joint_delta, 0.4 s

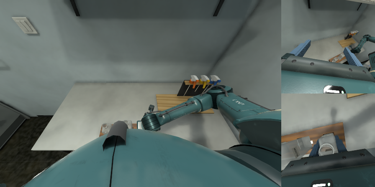R joints 57 32 -103 125 33 -89 109, 300 -91 103, 28 -4 -96, -16 -99 0, 44. L joints 29 68 41 107 -66 101 -12, 343 399 619, 65 -63 -42, -70 -71 -1, 110. Torso joints 490. Base. Head -11 50. Camera 105 -15 654, 64 -13 -76, -19 -98 0

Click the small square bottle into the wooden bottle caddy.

R490498494484487513498490 B500500500
